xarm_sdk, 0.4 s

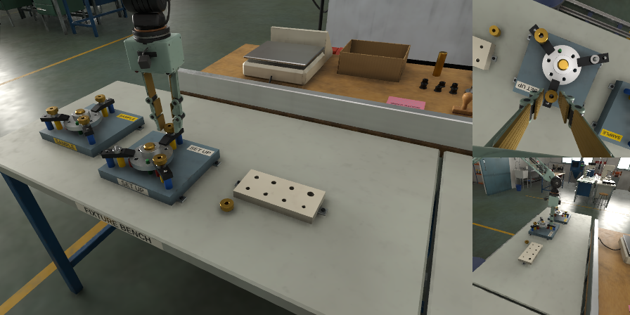R 896 400 121, -1 0 -100, -23 97 0, 41. Base. Camera 287 -204 579, 69 43 -58, 50 -86 -5
arm.set_servo_cartesian([896.1, 400.4, 120.9, -180.0, -0.4, -166.7])
arm.set_gripper_position(200)
base.move(0.0, 0.0, 0.0)

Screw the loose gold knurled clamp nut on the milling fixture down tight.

arm.set_servo_cartesian([896.3, 400.6, 121.0, -180.0, -0.3, -167.2])
arm.set_gripper_position(98)
base.move(0.0, -0.1, 0.0)
